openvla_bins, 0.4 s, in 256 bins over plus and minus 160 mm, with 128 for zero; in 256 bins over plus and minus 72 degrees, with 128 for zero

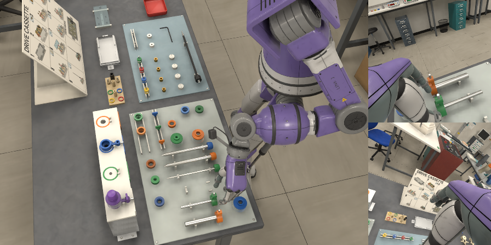R -59 -405 1086, 0 57 82, -99 -9 6, 96, tips 15 -12 123, 21 106 124, 4 106 125, -13 107 122. L 105 210 1167, -35 60 72, -23 -80 55, 24, tips 15 -19 125, 15 -74 126, 6 -43 74, -10 -40 66. Base. Camera 1141, 0 -57 -82

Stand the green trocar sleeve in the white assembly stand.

128 128 128 128 128 128 255 128 128 128 128 128 128 128 128 128 128 128 128 127 132 133 128 128 128 63 128 128 128 128 128 128 128 128 128 128 128 128 128 128 128
